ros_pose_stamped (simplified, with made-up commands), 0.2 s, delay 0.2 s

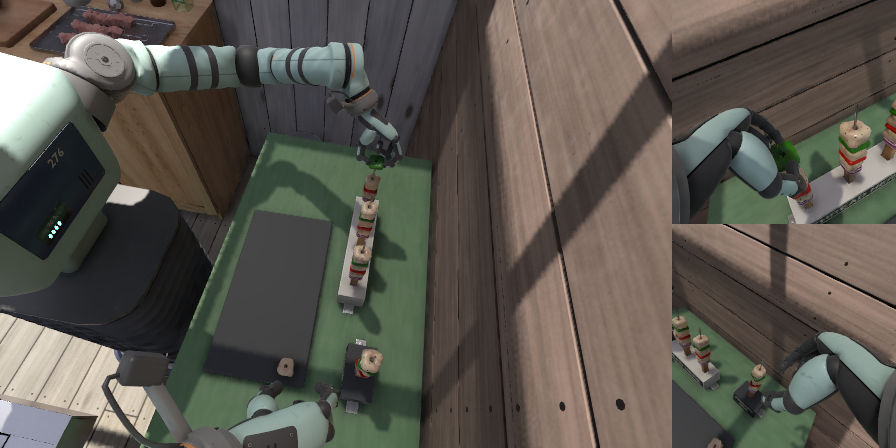R 544 -211 374, -8 41 -91, 98 18 0, 19, tips 13 17 104, 13 62 105, 5 36 62. L 602 230 230, 0 -46 -89, -100 1 0, 14, tips 15 -20 91, 15 -56 91, 6 -38 52. Base. Camera 566 -229 751, -4 51 -86, 98 17 6
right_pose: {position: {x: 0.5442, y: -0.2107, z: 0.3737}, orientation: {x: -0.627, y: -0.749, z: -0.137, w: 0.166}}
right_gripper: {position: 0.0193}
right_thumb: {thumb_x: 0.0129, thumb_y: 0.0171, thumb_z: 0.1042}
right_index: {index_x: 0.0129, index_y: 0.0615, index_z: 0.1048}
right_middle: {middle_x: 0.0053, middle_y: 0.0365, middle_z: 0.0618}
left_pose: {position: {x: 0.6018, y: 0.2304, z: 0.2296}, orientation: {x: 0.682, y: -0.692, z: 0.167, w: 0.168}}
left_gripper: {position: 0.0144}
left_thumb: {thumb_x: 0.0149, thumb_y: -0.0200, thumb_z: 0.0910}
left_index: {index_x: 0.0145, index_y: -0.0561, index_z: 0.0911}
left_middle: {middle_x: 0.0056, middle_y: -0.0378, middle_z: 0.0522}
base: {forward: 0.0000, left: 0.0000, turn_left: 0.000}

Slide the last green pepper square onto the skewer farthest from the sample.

right_pose: {position: {x: 0.5456, y: -0.2101, z: 0.3732}, orientation: {x: -0.627, y: -0.749, z: -0.137, w: 0.166}}
right_gripper: {position: 0.0195}
right_thumb: {thumb_x: 0.0130, thumb_y: 0.0169, thumb_z: 0.1042}
right_index: {index_x: 0.0130, index_y: 0.0611, index_z: 0.1048}
right_middle: {middle_x: 0.0053, middle_y: 0.0364, middle_z: 0.0611}
left_pose: {position: {x: 0.6033, y: 0.2296, z: 0.1794}, orientation: {x: 0.683, y: -0.691, z: 0.165, w: 0.169}}
left_gripper: {position: 0.0005}
left_thumb: {thumb_x: 0.0147, thumb_y: -0.0306, thumb_z: 0.0865}
left_index: {index_x: 0.0165, index_y: -0.0454, index_z: 0.0874}
base: {forward: 0.0000, left: -0.0001, turn_left: 0.000}
